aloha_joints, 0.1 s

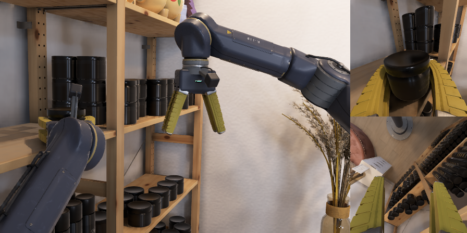R joints 127 8 -96 64 -105 134 -146, 585 0 1412, 0 0 -100, 41 91 0, 104. L joints 77 45 -46 106 -160 60 25, 771 248 1423, 95 -31 0, -31 -95 0, 83. Camera -64 588 1559, 77 -63 -12, -63 -78 2
[1.347, 0.788, -0.802, 1.841, -2.790, 1.041, 0.431, 0.75, 2.225, 0.136, -1.674, 1.117, -1.836, 2.330, -2.546, 0.95]

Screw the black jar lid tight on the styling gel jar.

[1.350, 0.788, -0.802, 1.839, -2.786, 1.042, 0.429, 0.57, 2.225, 0.136, -1.674, 1.117, -1.836, 2.330, -2.546, 0.94]
